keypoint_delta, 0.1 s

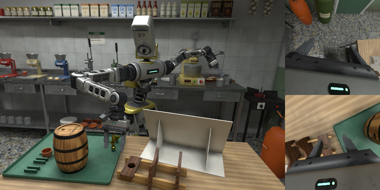R -116 441 676, -8 96 -26, -96 0 30, 64. L 606 237 1360, 58 78 -22, -35 0 -94, 110. Base. Camera 1403, 0 29 96, 100 -2 0

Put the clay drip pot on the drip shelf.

R455477488511500495488500503 L500500500 B500500500
